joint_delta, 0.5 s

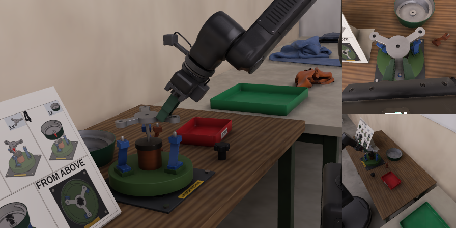R joints -26 17 118 -60 22 -97, 514 104 177, 61 -6 -79, -9 -100 0, 17. Torso joints 418. Base. Camera 174 1063 465, 31 -91 -27, -95 -31 -6

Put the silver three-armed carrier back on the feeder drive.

R511513513437482559483 B500500500
